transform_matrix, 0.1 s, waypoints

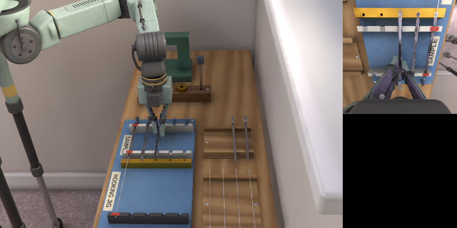R 604 -183 42, 0 0 -100, -99 11 0, 4. Camera 645 -1151 785, 0 81 -59, 100 -4 -6
matrix: -0.113 -0.994 -0.001 0.604 -0.994 0.113 -0.002 -0.183 0.002 0.001 -1.000 0.042; gripper: 0.004

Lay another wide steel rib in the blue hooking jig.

matrix: -0.112 -0.994 0.008 0.604 -0.994 0.111 -0.006 -0.183 0.005 -0.009 -1.000 0.042; gripper: 0.000
